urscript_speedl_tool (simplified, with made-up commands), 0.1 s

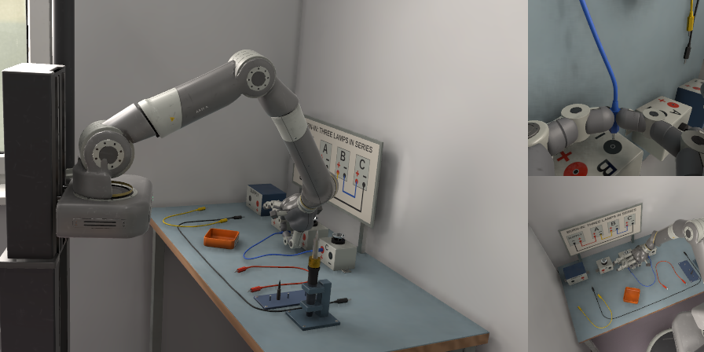R 108 647 1869, -29 72 63, -30 -69 65, 1, tips 0 -14 158, 30 99 175, 0 10 161, -30 99 175. Camera 1487, 2 24 97, 100 -7 0

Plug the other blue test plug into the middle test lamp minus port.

speedl(in_tool([-0.022, 0.005, 0.003, 0.00, 0.00, 0.00]), a=5)
rq_move(255)
set_thumb([0.000, 0.000, 0.000])
set_index([0.000, 0.000, 0.000])
set_middle([0.000, 0.000, 0.000])
set_ring([0.000, 0.000, 0.000])
